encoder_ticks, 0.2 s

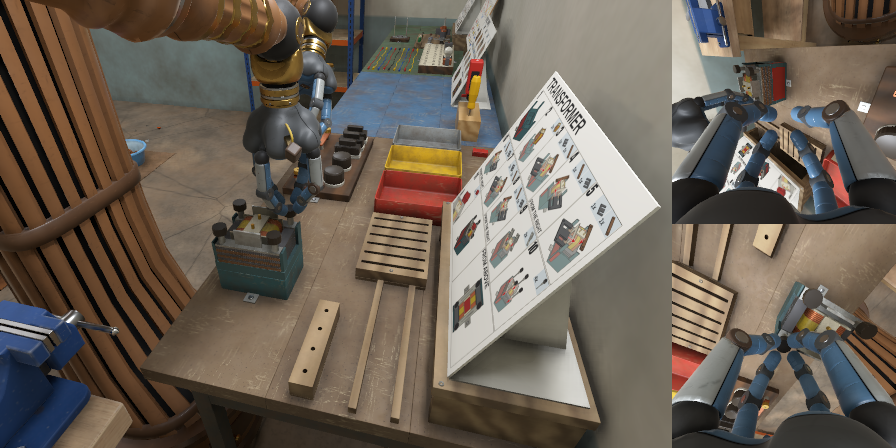R joints 28 88 -110 120 77 -74 -74, 508 -22 161, 0 0 -100, -98 21 0, 21, tips 0 -20 179, 20 0 179, 0 20 179, -20 0 179. L joints 89 71 -112 134 92 -54 -2, 442 173 205, 6 -70 -71, -75 44 -50, 35, tips 0 28 179, 27 0 179, 0 -28 179, -28 0 178. Torso joints 471. Base. Camera 788 -573 542, -27 77 -58, 95 32 0
2370,3048,795,3418,2928,1206,1209,21,0,-20,179,20,0,179,0,20,179,-20,0,179,3062,2857,772,3575,3097,1437,2027,35,0,28,179,27,0,179,0,-28,179,-28,0,178,471,0,0,2048

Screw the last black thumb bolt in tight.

2363,3066,779,3416,2936,1229,948,20,0,-20,179,20,0,179,0,19,179,-19,0,179,3062,2855,769,3573,3094,1438,2025,36,0,27,179,28,0,179,0,-28,179,-27,0,179,474,0,0,2048
